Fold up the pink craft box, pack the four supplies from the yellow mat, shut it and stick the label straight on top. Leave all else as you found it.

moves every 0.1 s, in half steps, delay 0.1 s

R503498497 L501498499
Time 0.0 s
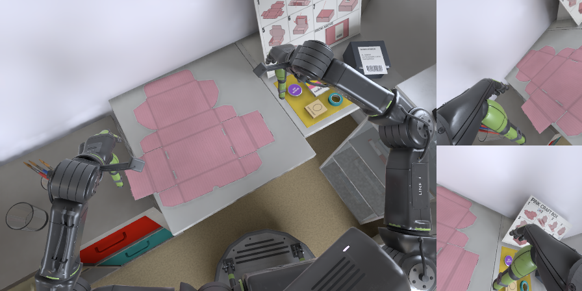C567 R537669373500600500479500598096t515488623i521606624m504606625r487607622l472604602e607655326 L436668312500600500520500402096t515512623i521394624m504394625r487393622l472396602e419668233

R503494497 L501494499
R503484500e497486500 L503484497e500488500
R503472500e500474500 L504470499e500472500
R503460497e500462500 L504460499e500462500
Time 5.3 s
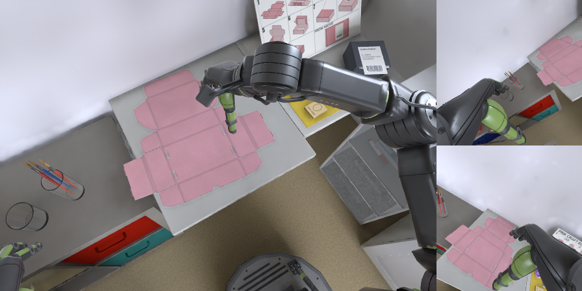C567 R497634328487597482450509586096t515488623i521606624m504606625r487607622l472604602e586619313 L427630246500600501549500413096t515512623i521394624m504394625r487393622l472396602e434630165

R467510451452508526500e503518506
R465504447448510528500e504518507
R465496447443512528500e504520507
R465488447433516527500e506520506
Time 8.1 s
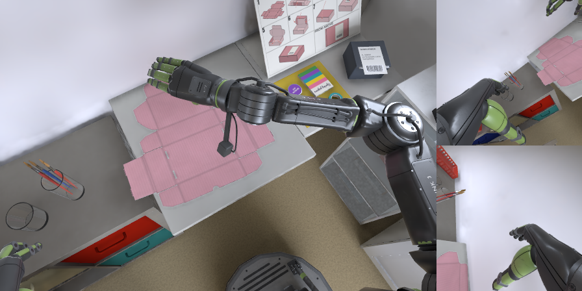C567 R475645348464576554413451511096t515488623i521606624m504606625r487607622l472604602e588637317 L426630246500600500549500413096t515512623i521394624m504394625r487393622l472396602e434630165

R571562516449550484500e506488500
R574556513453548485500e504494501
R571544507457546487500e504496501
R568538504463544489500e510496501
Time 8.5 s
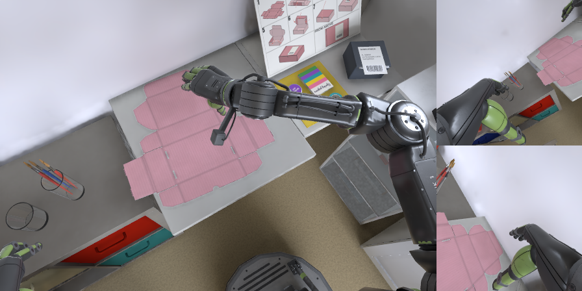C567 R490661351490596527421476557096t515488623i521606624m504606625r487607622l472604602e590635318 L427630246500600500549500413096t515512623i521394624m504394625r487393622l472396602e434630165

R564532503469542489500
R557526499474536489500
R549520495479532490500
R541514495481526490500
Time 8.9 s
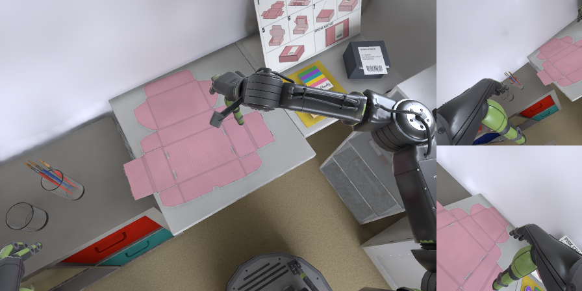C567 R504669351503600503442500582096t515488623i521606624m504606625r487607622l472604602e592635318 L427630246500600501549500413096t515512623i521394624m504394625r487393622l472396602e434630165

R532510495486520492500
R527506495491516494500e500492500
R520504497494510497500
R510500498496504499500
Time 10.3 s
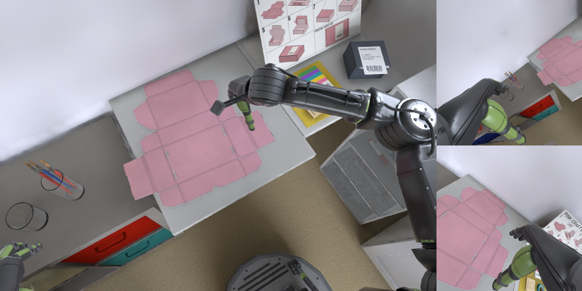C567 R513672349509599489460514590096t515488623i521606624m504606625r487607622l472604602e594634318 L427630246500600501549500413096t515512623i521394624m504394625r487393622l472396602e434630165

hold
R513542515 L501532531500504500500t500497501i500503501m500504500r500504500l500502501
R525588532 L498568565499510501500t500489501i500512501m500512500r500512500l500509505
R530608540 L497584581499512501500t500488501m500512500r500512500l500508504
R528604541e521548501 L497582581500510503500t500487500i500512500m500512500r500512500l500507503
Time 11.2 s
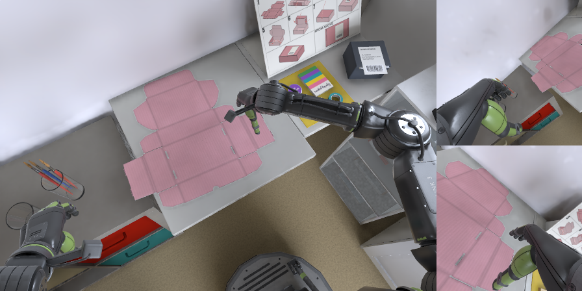C567 R520705361509599488460514590096t515488623i521606624m504606625r487607622l472604602e599650319 L424656270500600499539500408065t515493624i521413626m504413625r488413622l473413610e432634176

R506516506 L497580578501510501500t500491500i500505500l500502499
L496578576503512503500t502475496i500514499m500510499
L494580575500512503500t500494500i500504500m500502500
L494578575500510503500t499508500i500498500
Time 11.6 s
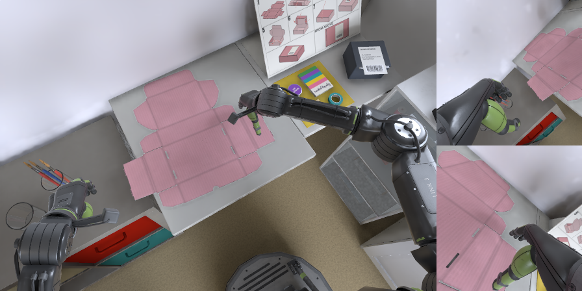C567 R521710363509599489460514590096t515488623i521606624m504606625r487607622l472604602e600652319 L423676290499600499530500405038t516475624i521424625m504420625r488417622l473415609e431639193

L496578576501510501500t499517501
L496578576501510501500
L494578578501510504500t500504500m500499500e524530582
L494578578501510504500i500499500
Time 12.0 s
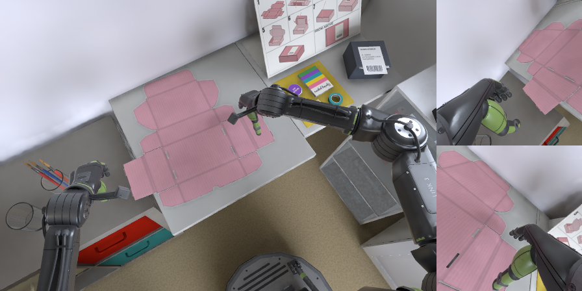C567 R521710363509599489460514590096t515488623i521606624m504606625r487607622l472604602e600652319 L422692305498600499524499403054t515488624i521419625m504418625r488417622l473415609e433645205

L494576578501510504500
L497572572500510503500
L499542544501506501500
hold
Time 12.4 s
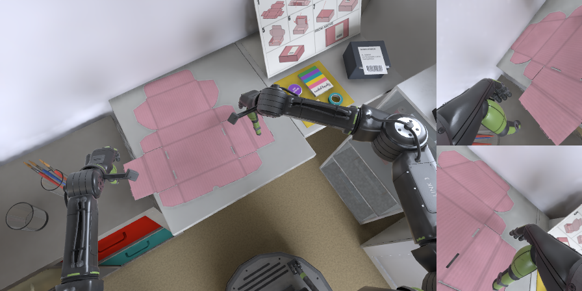C567 R521710363509599489460514590096t515488623i521606624m504606625r487607622l472604602e600652319 L420710322497600499516499401056t515489624i521418625m504418625r488417622l473415609e442653225

L499494499
hold
hold
hold
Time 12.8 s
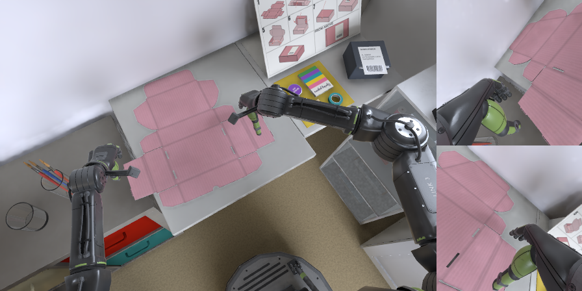C567 R521710363509599489460514590096t515488623i521606624m504606625r487607622l472604602e600652319 L420712323497600499515500401056t515489624i521418625m504418625r488417622l473415609e444654227

hold
L503494497
R501498499
L503494497
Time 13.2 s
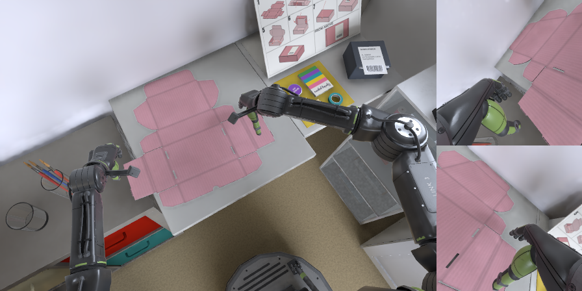C567 R521710363509599489460514590096t515488623i521606624m504606625r487607622l472604602e600652319 L420712324497600499515500401056t515489624i521418625m504418625r488417622l473415609e444654227

hold
hold
hold
R500510497 L504510499
R500522497 L508522500
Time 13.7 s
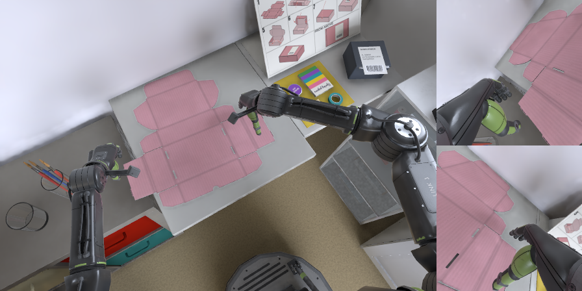C567 R521711363509599489460514590096t515488623i521606624m504606625r487607622l472604602e599652319 L420712324497600500515500401056t515489624i521418625m504418625r488417622l473415609e444655227

R500526497500498500500 L510526498
R499524496 L507522498
R500518494 L506518497
R500514494 L507514496
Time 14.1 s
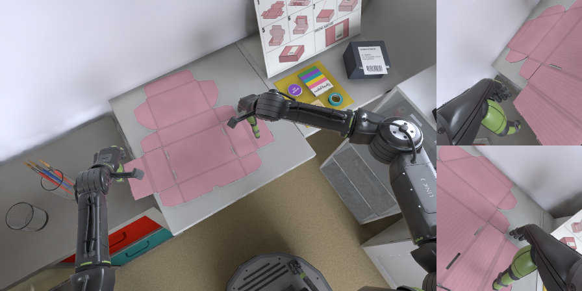C567 R521716363509599489459514590096t515488623i521606624m504606625r487607622l472604602e599655318 L421718324497600499515500401056t515489624i521418625m504418625r488417622l473415609e444657227

R501508490 L513508493
R501504482 L518502487
R509502476500498500500 L525498477500498500500
R518502473 L530498466500496500500e477488464
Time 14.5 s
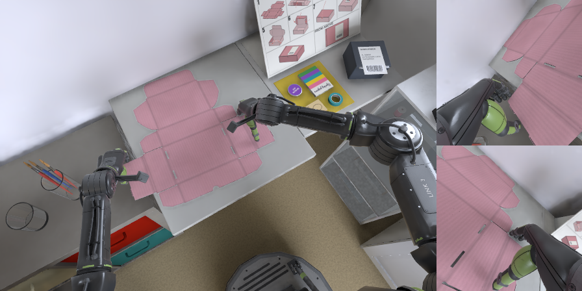C567 R521718360509599490458513590096t515488623i521606624m504608625r487607622l472604602e601656318 L425720321496600499516500401056t515489624i521418625m504418625r488417622l473415609e442658223

R525502474497496500500m500497501 L533498460500496500500e477488461
R526500473497494500500m500497501 L533498460500496500500e481492462
R529502473m500496501 L533500460499496499500e484494465
R528502474499496499500 L532500461499496499500e487496468
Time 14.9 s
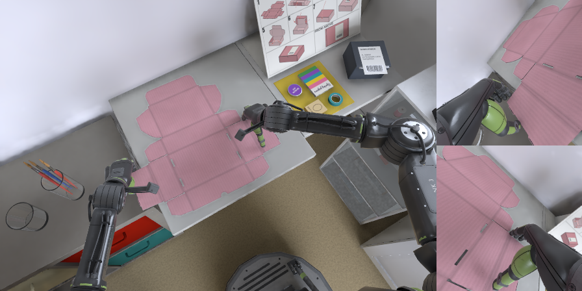C567 R525718355509599490456513589096t515488623i521606624m504608625r487607622l472604602e606656318 L431719314496600500519500402056t515489624i521418625m504418625r488417622l473415609e438656216

R526502473499496499500 L532498461500496500500e488498469
R526502473497496500500m500496501 L532498461501496499500e488496469
R528502474497496500500 L533500460499496499500
R528502471497496497500 L533498460499496499500
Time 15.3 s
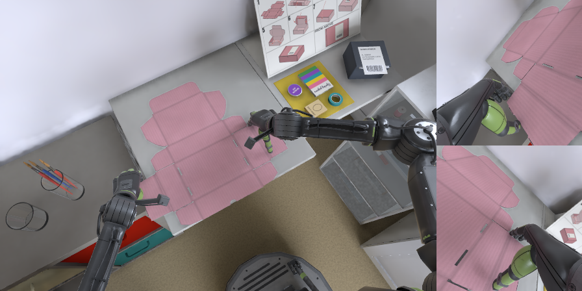C567 R531718350508599491453512587096t515488623i521606624m504607625r487607622l472604602e613656318 L437720305496600500522501402056t515489624i521417625m504418625r488417622l473415609e435654208

R526502473497496497500 L532498461500496500500
R525502474499496499500 L529498464500496500500
R517502483 L518498478i500501500
L507500493
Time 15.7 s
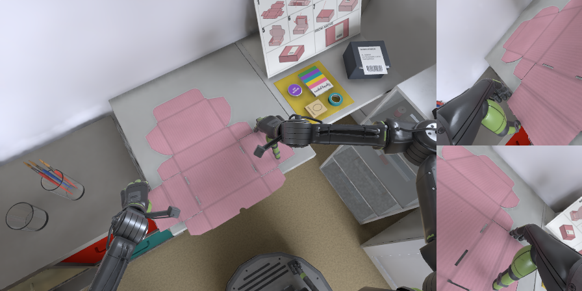C567 R536718345509599491450512586096t515488623i521606624m504606625r487607622l472604602e620656317 L444719297496600499525500403056t515489624i521417625m504418625r488417622l473415609e433655201

hold
hold
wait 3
L501500499
hold
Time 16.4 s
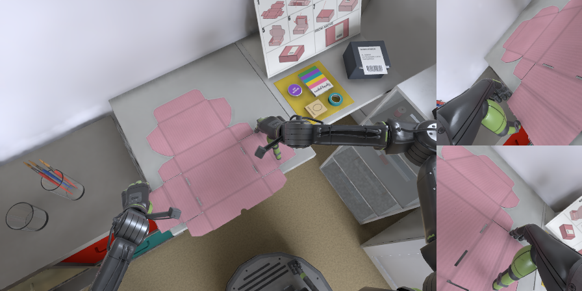C567 R536718345510599491450513586096t515488623i521606624m504606625r487607622l472604602e620656317 L444720297496600499525500403056t515489624i521418625m504418625r488417622l473415609e433655201

Lt501499500
Rm500498501
hold
R503490500 L500486500
R501470501e500480503 L496466501
R488458489499496501500m500500499 L492456509501492490500t500488500m500512500r500512500l500513500
R471468464500490503500m500502499 L488460516504482476500
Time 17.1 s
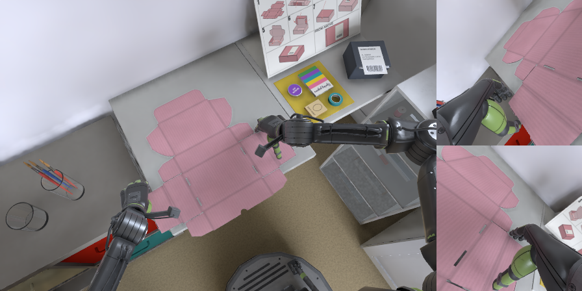C567 R536715345510599490450513586096t515488623i521606624m504604626r487607622l472604602e620654317 L443717298497600499525500403055t515488624i521418625m504418625r488417622l473415609e433653201

R452486440501484504500 L486472523504474465500t500493500m500508500r500508500l500507500
R435494423504482507500 L484480529505466457500t501485497i500513499m500502499r500503500l500502500
R429500415506480506500e448508505 L482486533505462452500t500498500i500505500m500502500r500503500l500502500
R429504412506480506500e441506504 L485488533506462450500i500506500m500501500r500502500l500502500
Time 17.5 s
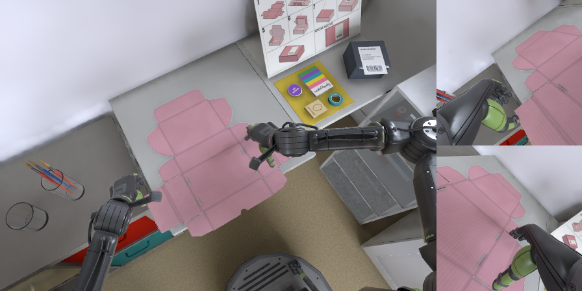C567 R526711333507599493441510580096t515488623i521606624m504606625r487607622l472604602e614654318 L441710303521598503542494409037t516477624i521420625m504428625r488428622l473426609e433653202

R430502411504478507500 L486486531508462452500t501485496i500507499m500508499r500502500
R430502411504478507500 L485486530508460452500t500502500i500505500m500501500
R432504415503480506500 L488488530506460450500t499500500i500501500
R436504419503480506500 L488490530506462450500t499510503i500500501
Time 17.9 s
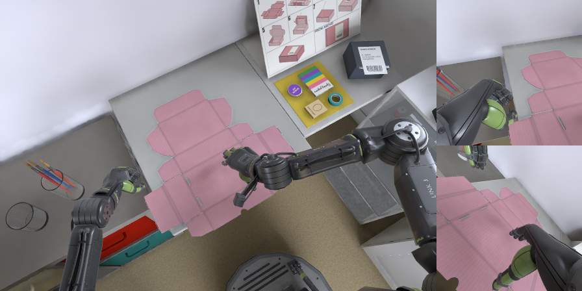C567 R508712312503600498427504569096t515488623i521606624m504606625r487607622l472604602e597658318 L438707312557579522563475427021t516468623i521430625m504433625r488430622l473428609e435658207

R448510433503484506500e445514488 L489490531506462450500t499505501e509514520
R467518454501490504500e462510491 L491490530506462450500
R483524475501494504500e480516492 L493488530508462452500t500501500
R496530490 L493490530505462452500
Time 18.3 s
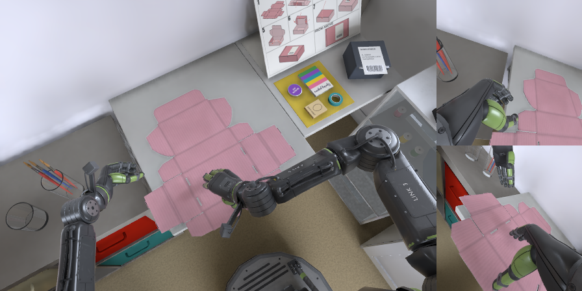C567 R498715300501600500421501561096t515488623i521606624m504606625r487607622l472604602e588660316 L436704318572556541568455442030t515475624i521430626m504431625r488430622l473428609e437660209

R503526497504500504500 L493488530506462450500
R506516497510500507500 L495490528506462450500
R506510497514500508500 L495490528505464455500
R506508497519500510500 L498492526505468460500
